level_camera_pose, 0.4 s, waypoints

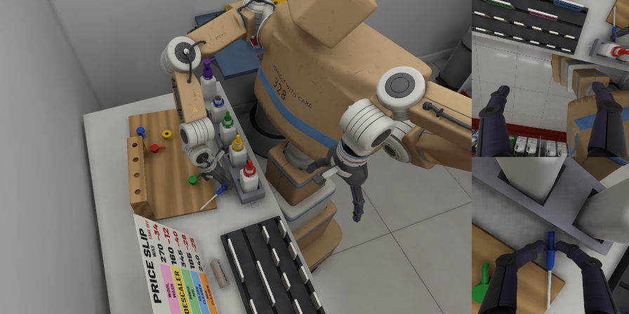R -37 998 574, 31 95 9, 73 -17 -66, 16, tips 0 -16 146, 0 16 147. L 219 670 364, 0 100 0, -57 0 82, 126, tips 0 75 146, 0 -74 147. Base. Camera 1876, 0 83 56, 100 0 0
R491750394531595509573483434016t500500500i500500500 L555668341500600500443500582126t500500500i500500500 B500500500

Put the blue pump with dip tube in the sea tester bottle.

R492752394531595509573483434000t500506499i500492498
